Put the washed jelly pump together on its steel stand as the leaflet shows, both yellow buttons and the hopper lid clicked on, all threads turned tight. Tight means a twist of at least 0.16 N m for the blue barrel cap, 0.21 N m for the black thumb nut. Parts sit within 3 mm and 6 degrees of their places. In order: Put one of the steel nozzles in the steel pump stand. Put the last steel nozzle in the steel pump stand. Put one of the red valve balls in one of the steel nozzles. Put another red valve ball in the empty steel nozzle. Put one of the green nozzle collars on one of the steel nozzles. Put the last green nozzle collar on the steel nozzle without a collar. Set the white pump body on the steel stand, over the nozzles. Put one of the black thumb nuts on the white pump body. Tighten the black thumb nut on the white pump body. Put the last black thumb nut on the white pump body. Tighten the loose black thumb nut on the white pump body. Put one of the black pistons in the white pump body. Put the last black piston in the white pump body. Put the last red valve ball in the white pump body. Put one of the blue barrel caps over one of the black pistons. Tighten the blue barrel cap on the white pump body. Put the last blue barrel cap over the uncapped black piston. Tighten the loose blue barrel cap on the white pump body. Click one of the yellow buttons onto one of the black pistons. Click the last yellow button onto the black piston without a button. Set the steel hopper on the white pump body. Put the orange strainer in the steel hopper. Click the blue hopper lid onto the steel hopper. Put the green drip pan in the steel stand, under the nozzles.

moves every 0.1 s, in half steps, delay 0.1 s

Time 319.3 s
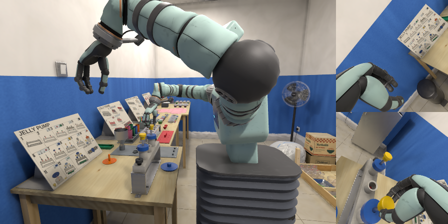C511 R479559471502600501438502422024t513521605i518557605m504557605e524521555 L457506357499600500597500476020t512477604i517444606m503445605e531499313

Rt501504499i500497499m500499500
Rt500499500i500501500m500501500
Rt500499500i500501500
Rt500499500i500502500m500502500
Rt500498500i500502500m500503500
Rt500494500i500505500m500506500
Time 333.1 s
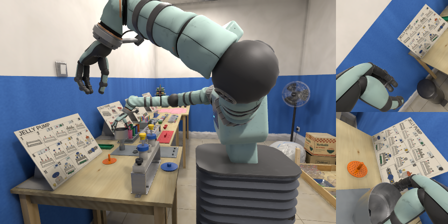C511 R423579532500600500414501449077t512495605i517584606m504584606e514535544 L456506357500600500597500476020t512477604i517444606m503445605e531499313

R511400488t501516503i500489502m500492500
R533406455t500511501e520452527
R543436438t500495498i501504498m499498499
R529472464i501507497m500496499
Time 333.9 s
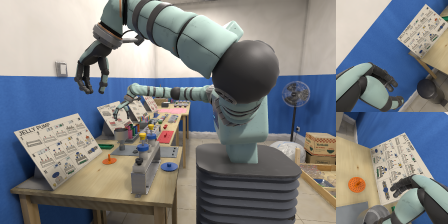C511 R429561522500600500414501449060t513502605i518578605m504571605e519525550 L456506357500600500597500476020t512477604i517444606m503445605e531499313

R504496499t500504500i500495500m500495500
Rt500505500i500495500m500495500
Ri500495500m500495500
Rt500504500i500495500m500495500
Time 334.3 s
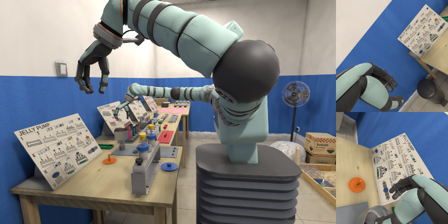C511 R429561522500600500414501449050t513506605i518572605m504566605e519525551 L457506357499600500597501476020t512477604i517444606m503445605e531499312

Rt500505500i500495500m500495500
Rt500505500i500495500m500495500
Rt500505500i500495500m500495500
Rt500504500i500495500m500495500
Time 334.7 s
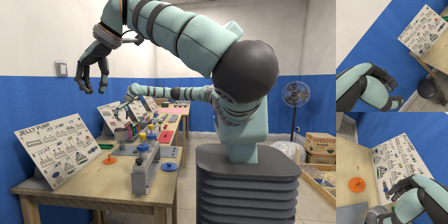C511 R429561522500600500414501449037t513512605i518565605m504559605e519525550 L457506357499600500597500476020t512477604i517444606m503445605e531499312

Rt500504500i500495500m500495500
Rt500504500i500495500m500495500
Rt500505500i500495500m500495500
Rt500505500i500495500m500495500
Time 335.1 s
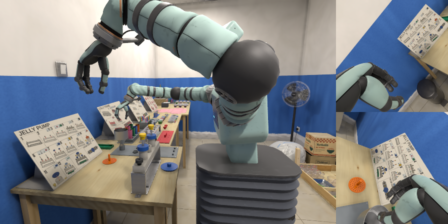C511 R429561522500600500414501449027t513517605i518559605m504553605e519525550 L457506357499600500597500476020t512477604i517444606m503445605e531499312

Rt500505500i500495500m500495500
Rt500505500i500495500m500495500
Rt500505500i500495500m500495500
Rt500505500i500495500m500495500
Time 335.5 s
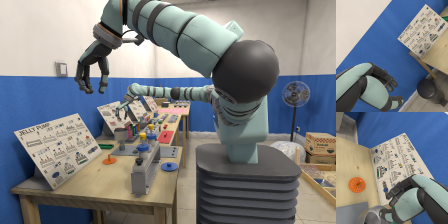C511 R429561522500600500414501449015t513523605i518553605m504547605e519525550 L457506357499600500597500476020t512477604i517444606m503445605e531499312

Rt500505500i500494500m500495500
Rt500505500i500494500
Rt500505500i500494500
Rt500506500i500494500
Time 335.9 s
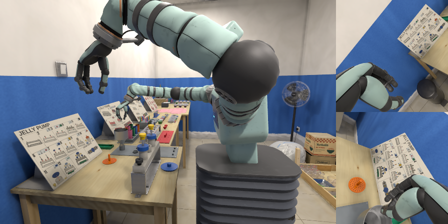C511 R429561522500600500414501449003t513528605i518546606m504542605e519525550 L457506357499600500597500476020t512477604i517444606m503445605e531499312

R501498504t500499500i500504500m500509500
R494502513t500492500i500513500m500514500
R488516525t500486499i500520500m500514499
R481546536t500483500i500519500m500518500
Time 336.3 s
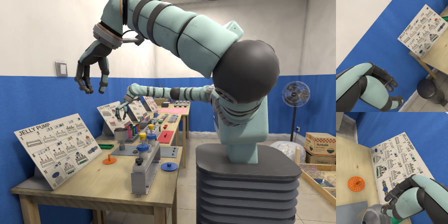C511 R427563525501600500414501449019t513524605i518556606m504554605e517526549 L457506357499600500597501476020t512477604i517444606m503445605e531499312

R477568539t500481500i500517499m500519500
R484564530499500503500t500481500i500517499m500521500
R492546517t500481500i500517500m500520500
R500522507t500482498i500517498m500519499
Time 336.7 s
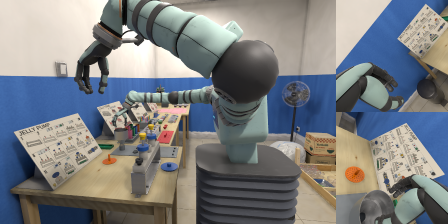C511 R423576531500600499414500448066t513501605i518579606m504578605e515533545 L456506357500600500597500476020t512477604i517444606m503445605e531499312

Rt500483495i500516495m500518497
Rt500487495i500511495m500513496
Rt500492496i500509495
Ri500506496m500503498
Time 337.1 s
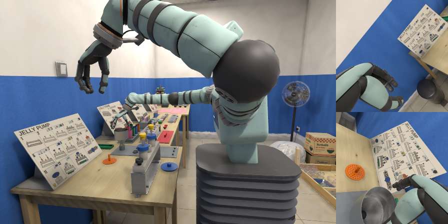C511 R423577532500600500414500448081t513483600i518592603m503596602e515534545 L457506357499600500597501476020t512477604i517444606m503445605e531499312

Ri500505497
R503502501i500504497
R503516501502498499500
R501528502t500504502i500497501m500495503
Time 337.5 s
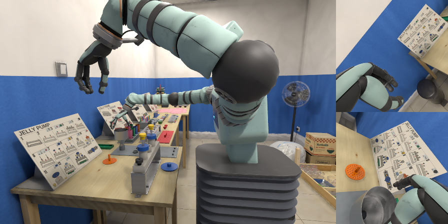C511 R423579532500600500415500448081t513482599i517594602m503597601e514534544 L457506357499600500597500476020t512477604i517444606m503445605e531499312

R501530502t500505503
R502524499t500503502m500499500
R503512501t500504501i500495502m500500499
Rt500503501i501504498m500498501
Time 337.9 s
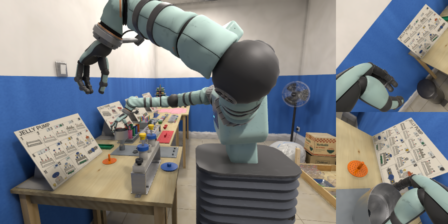C511 R422584531500600500415500448081t513485601i517590604m503594602e514537543 L457506357499600500597501476020t512477604i517444606m503445605e531499312

Rt500504502
Rt500501500i500499500m500497502
Rm500495502
Rm500495501
Rm500495501
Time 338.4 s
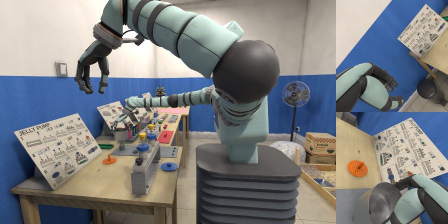C511 R422584531500600500415500448081t513485601i518590604m504589605e514537543 L457506357499600500597500476020t512477604i517444606m503445605e531499313

Rt499500500m500495500
Rm500495500
Rt500502501i500497501m500501500
Rt500508502i500495502m500500501
Rm500499500
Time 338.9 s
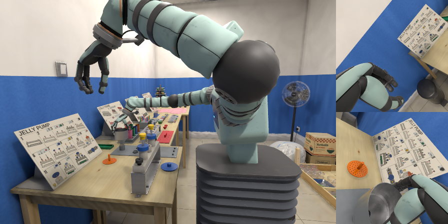C511 R422584531500600500415500448081t513486601i518589604m504587606e514537543 L457506357499600500597500476020t512477604i517444606m503445605e531499313

Rm500497500
Ri499493502m500496500
Rt500506502i499491503
Rt500507502m500495501
R503492501
R504470502t500511503i499490503
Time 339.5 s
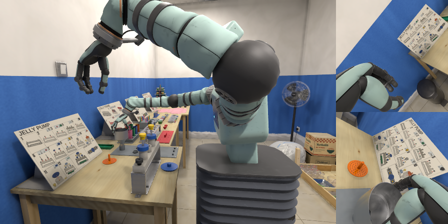C511 R422584531500600500415500448081t513487602i518589604m503586606e514537543 L457506357499600500597500476020t512477604i517444606m503445605e531499313

R504440499
R505408497t500513503i499489503m500494500
R517396479
R541410442t500515503e526452533
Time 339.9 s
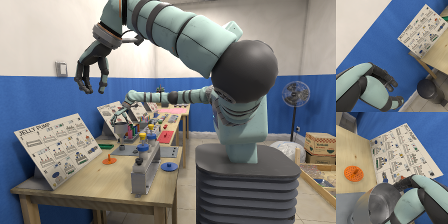C511 R424567530500600501415500448081t513487602i518588604m503586606e515529546 L456506357499600500597500476020t512477604i517444606m503445605e531499312

R562430412e535460539
R574444397e530468531
R575452391t499513502i500488503m501493500e522470519
R574454390
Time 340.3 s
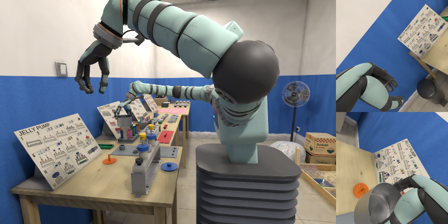C511 R438555509499600501415500448081t514489603i518589604m503587605e522521554 L457506357499600500597500476020t512477604i517444606m503445605e531499313

R575454389
R575456389
R574454390t498511502i499486504m500491501
R574454390
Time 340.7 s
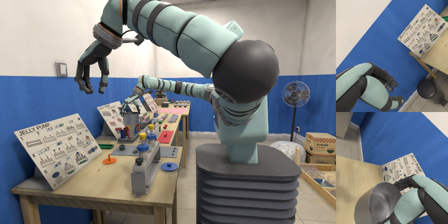C511 R454545485500600501414500448081t514490603i518590604m503588605e521513552 L457506357500600500597500476020t512477604i517444606m503445605e531499313

R575454389
R576454390
R573464395
R564490408i499489503m501492501
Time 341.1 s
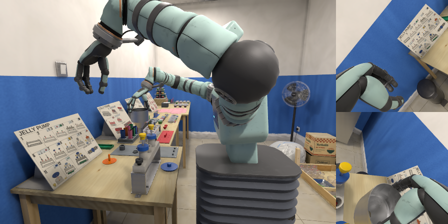C511 R469537461500600501415501448081t513488603i518588605m503587605e515502543 L457506357499600500597500476020t512477604i517444606m503445605e531499313

R549514432
R527532465
R511534491
R504520502
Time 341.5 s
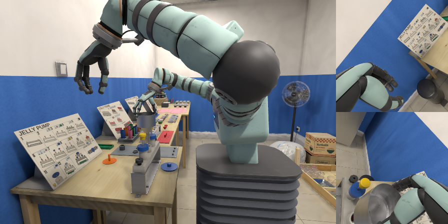C511 R476543451500600501415501448081t513489603i518589604m503587606e510503537 L456506356499600500597500476020t512477604i517444606m503445605e531499313

hold
R503496501
hold
hold
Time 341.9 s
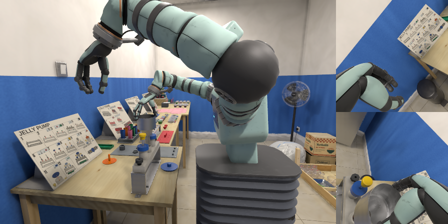C511 R476544451500600501415501448081t513489603i518589604m503587606e510503537 L457506357499600500597500476020t512477604i517444606m503445605e531499313

R504498499496500501500
R507500500492500503500
R506506501t498511502i498488503m502491500
R504512502
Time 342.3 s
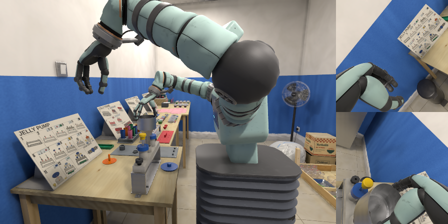C511 R476545451499600497415498448081t513489603i518588604m503587606e510505538 L457506357499600500597500476020t512477604i517444606m503445605e531499313

R503518501
R503522501
R503520501
R504516502
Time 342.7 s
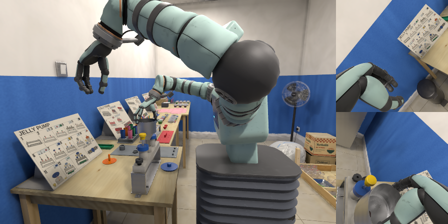C511 R476550451499600497415498448081t513489603i518588604m504587606e510508538 L457506356499600500597500476020t512477604i517444606m503445605e531499313

hold
hold
hold
R503498501t499507502i499491503m501493501
Rt500503501i500497501m500498500
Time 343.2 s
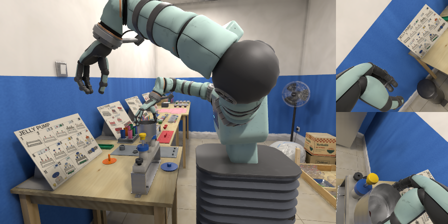C511 R477552451499600497415498448081t513488602i518588605m504587606e510509538 L457506357499600500597500476020t512477604i517444606m503445605e531499313

Rt500500501i500501500m500501500
Rt500501500i500502499m500502500
Rt500501500i500503498m500503499
Rt501500500i500503498m500503499
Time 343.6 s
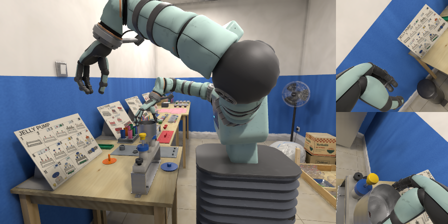C511 R477551451499600497415498448081t513485601i518590604m504589605e510509538 L457506357499600500597500476020t512477604i517444606m503445605e531499313

Rt500497499i500506497m500506497
Rt500494497i500506497m500507497
Rt500496498i499503499m500504498
Rt500499499m500502499
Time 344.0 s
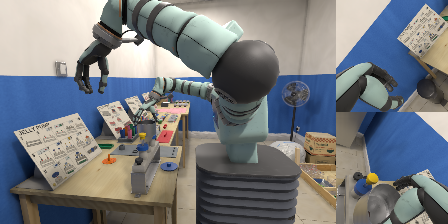C511 R476552451499600497415498448081t513481599i518596601m504595602e510509538 L456506357499600500597500476020t512477604i517444606m503445605e531499313

Rt500502500
Rt500502500
hold
hold
R502470503
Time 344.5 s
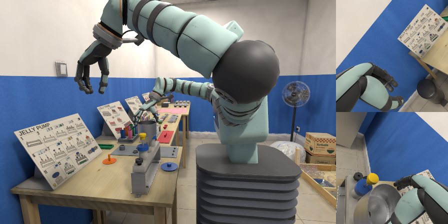C511 R477552451499600497415498448081t513483600i518595601m504596602e510509538 L457506357499600500597500476020t512477604i517444606m503445605e531499313

R494448509t500502501i500494503m500497502
R459458529500504500500t500507504i500489504m500491503
R421484551500508500500t500510505i500485504m500487503
R401514565502508499500t500511504m500488502
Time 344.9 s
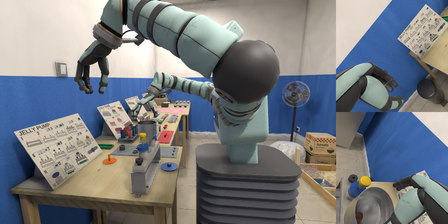C511 R470544455499600498414498449081t513486602i517587605m504590604e511507540 L457506356499600500597501476020t512477604i517444606m503445605e531499313

R396536571503508501500t500511501i500491500m500490500
R396548571501510502500t500508501i500489500m500488500
R400552566501510502500t500508500i500490500m500488500
R405558562501508502500t500511500i500489500m500488500
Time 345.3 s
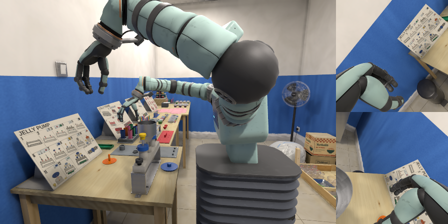C511 R447553469501600498411500455062t513499605i517573606m504575605e510516540 L456506357499600500597500476020t512477604i517444606m503445605e531499313

R411564561501508502500t500511500i500489500m500488500
R416574557502508503500t500510500i500489500m500488500
R421582551502508503500t500510500i500494500m500495500
R433592544t500510500i500496500m500496500
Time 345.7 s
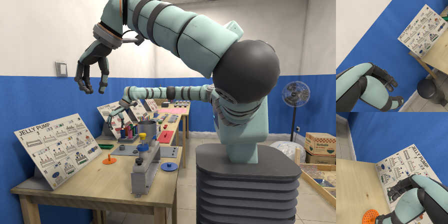C511 R427568482501600499408501460036t513511605i517560606m504560605e507527535 L457506357499600500597501476020t512477604i517444606m503445605e531499312

R446598538499506503500t500501499i500497499
R461602528t500505499i500494499m500495499
R474602519502504503500t500504500i501500500m500499500
R488586510t500505500i500498500m500499500
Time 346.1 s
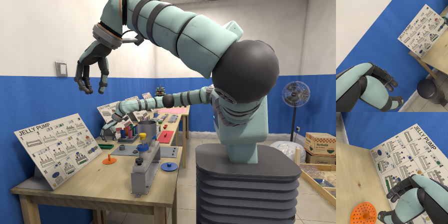C511 R415590489501600499407501463025t513518604i517555605m504557605e504540525 L456506357499600500597500476020t512477604i517444606m503445605e531499312

R498562504t500501500i500503500m500501500
R503532501t500501500i500502500
hold
hold
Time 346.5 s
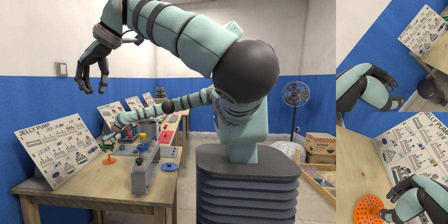C511 R414601490500600500407500464024t513521604i518557605m504557605e504544522 L457506357499600500597500476020t512477604i517444606m503445605e531499312

hold
hold
R504512502
R504524502t500503500i500498500m500498500
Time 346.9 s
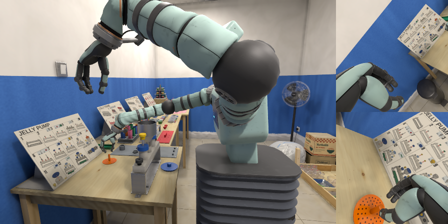C511 R414603490500600500407500464023t513521604i518557605m504557605e504545522 L457506357499600500597500476020t512477604i517444606m503445605e531499312

R503526501t500505500i500496500m500495500
R503520501i500496500
R504510502i500499500m500499500
Rt500506498i500496499m500499499
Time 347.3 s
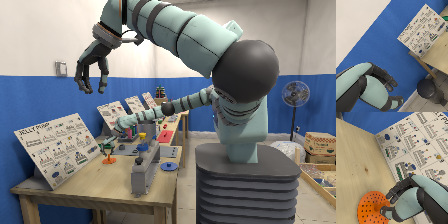C511 R414608490500600500407500464015t513526604i518554605m504553605e504547520 L456506357499600500597500476020t512477604i517444606m503445605e531499312

Rt499500500i500499500m499500500
Rt500503499i500497499m500498500
Rt500501501i500497501m500496501
Rt500502501
Rt500502500i500496500m500495500
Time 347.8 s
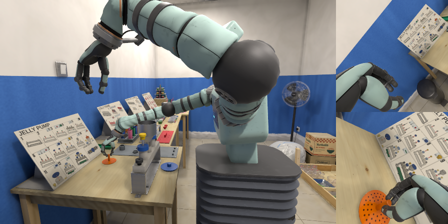C511 R414608490500600500407500464010t513529604i518551605m503551605e504547520 L457506357499600500597500476020t512477604i517444606m503445605e531499312

Rt500499500i500501500m500494500
hold
Rm500495500
Rt500505499i500495499m500500499
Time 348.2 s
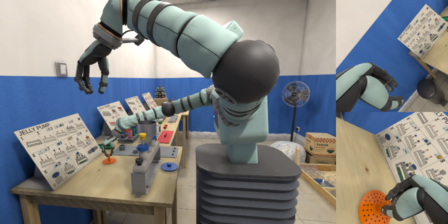C511 R414608490500600500407500464008t513528604i518551606m503545606e504547520 L457506357499600500597500476020t512477604i517444606m503445605e531499312

Rt500507498i500493498m500500498
Rt500506499i500495499m500501499
hold
hold
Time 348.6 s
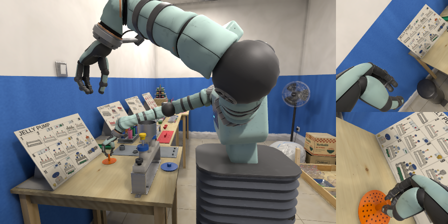C511 R414608490500600500407500464005t512530604i518550606m503545604e504547520 L457506357499600500597500476020t512477604i517444606m503445605e531499312

Rt501504499i499495499
hold
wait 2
R504474499
R504446499
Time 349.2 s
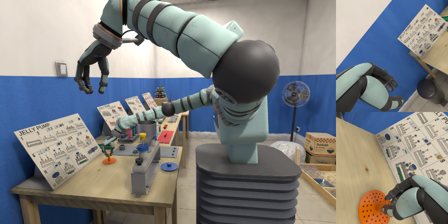C511 R414606490500600500407500464005t512529605i518549606m503545604e504547521 L456506357499600500597500476020t512477604i517444606m503445605e531499312

R509418499500496500500t502505498i500495498
R516398495500492500500t502507498i500494498m500499500e500448536
R526382488500488500500t502508498e502440539
R537374480500482500500i499493497m500498499e505438537
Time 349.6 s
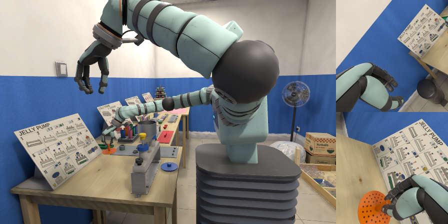C511 R417586488499600500409499459004t513530604i518549606m503544605e505536529 L457506357499600500597500476020t512477604i517444606m503445605e531499312

R549372473499474498500t502509497i499492497
R559378466499466498500t502510496
R569388460499460498500i499491497
R579396453499456498500
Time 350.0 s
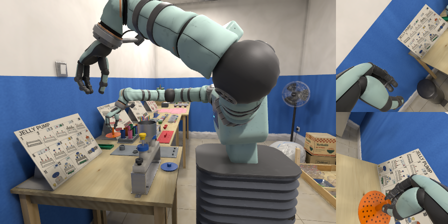C511 R429560481499600500421499439003t513531604i518550606m503543604e508524537 L457506357499600500597500476020t512477604i517444606m503445605e531499312

R588404448499450498500t502509497
R593412444501448497500
R596420442501446497500
R599428440498442497500
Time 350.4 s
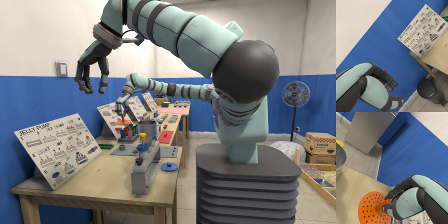C511 R448541469498600501449500414003t513531604i518550606m503543604e509516539 L457506357499600500597500476020t512477604i517444606m503445605e531499313

R601438439498442497500
R601448439499442498500
R594476443499446498500
R581506452501454497500
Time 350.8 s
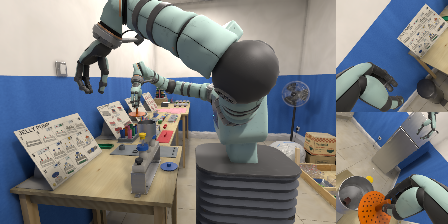C511 R469532455498600500489500401003t513531604i518550606m503543604e508513536 L457506356499600500597500476020t512477604i517444606m503445605e531499313

R551528472501470497500
R523538487498488497500
R508524497
R504506502
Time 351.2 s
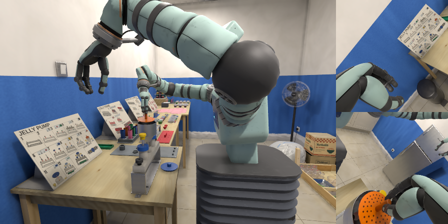C511 R476538451500600500502500400003t513531604i518550606m503543604e507518535 L456506357500600500597500476020t512477604i517444606m503445605e531499313

R504498502500498500500
hold
R503498501497500499500
R505500504491500497500
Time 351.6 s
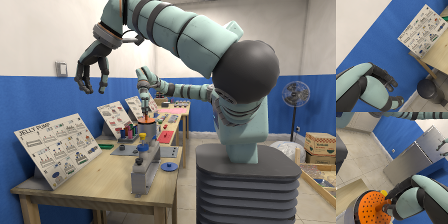C511 R476538451500600500502500400003t513531604i518550606m503543604e507518535 L457506357499600500597501476020t512477604i517444606m503445605e531499313

R505502508484500494500
R504506507487500494500
R502514503
R503526501
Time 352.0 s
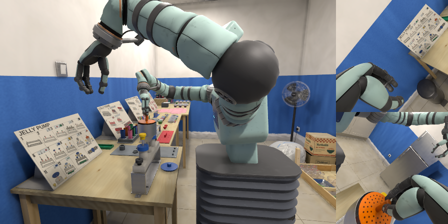C511 R476541452504600491502491400003t513531604i518550606m503543604e508523537 L457506357499600500597500476020t512477604i517444606m503445605e531499313

R504538499
R503546501
R502546503
R502538503
